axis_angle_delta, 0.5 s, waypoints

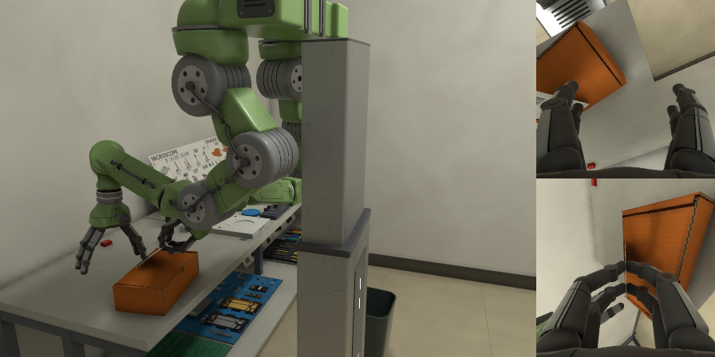R 345 16 138, 78 12 -62, -61 -10 -78, 0, tips 19 -5 145, 18 5 145, -18 5 145, -18 -5 145. L 410 159 143, 3 6 -100, 44 89 7, 126, tips 18 74 147, 18 -74 147, -18 -74 147, -18 74 147. Base. Camera -317 909 596, 36 -90 -25, -93 -37 -2

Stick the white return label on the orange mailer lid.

right position: -1.5 -0.4 -2.8; rotation: 0.09 0.60 0.79 0.1; thumb: 0.0 2.2 -1.3; index: 0.0 -2.6 -1.5; middle: 0.0 -2.7 -1.6; ring: 0.0 3.3 -2.3
left position: 2.2 -7.4 -3.7; rotation: -0.26 -0.62 0.74 0.7; thumb: 0.0 0.0 0.0; index: 0.0 0.0 0.0; middle: 0.0 0.0 0.0; ring: 0.0 0.0 0.0
base: 0.0 0.0 0.0
